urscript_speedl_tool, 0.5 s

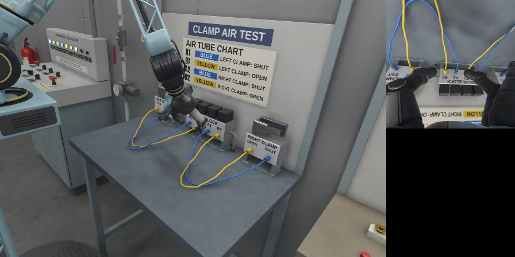R 6 395 860, 28 87 40, -78 -3 62, 61, tips 0 -44 168, 30 125 157, 0 41 169, -30 125 157. Camera 577, 2 43 90, 100 -5 0

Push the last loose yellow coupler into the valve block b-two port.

speedl(in_tool([0.034, 0.007, -0.056, 0.06, -0.04, -0.01]), a=5)
rq_move(155)
set_thumb([0.000, 0.002, -0.001])
set_index([0.000, 0.000, 0.000])
set_middle([0.000, 0.000, 0.000])
set_ring([0.000, 0.000, 0.000])
